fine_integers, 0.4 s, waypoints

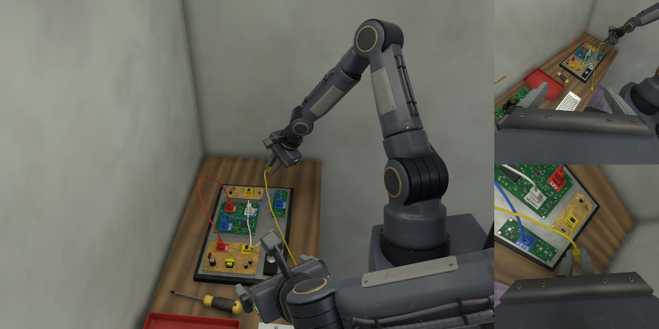R 336 -585 889, 39 -23 -89, 44 -81 40, 14. L 429 61 1166, 14 -78 -61, -96 -27 13, 110. Base. Camera 496 543 1778, -6 -79 -61, -99 12 -5
33557,-58507,88948,26652,7494,4538,1387,42894,6132,116630,19343,-13749,8265,11000,0,0,0

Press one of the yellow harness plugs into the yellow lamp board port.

37232,-58124,89565,26835,2871,8832,0,42903,6145,116624,19345,-13754,8270,11000,-8,-21,-1
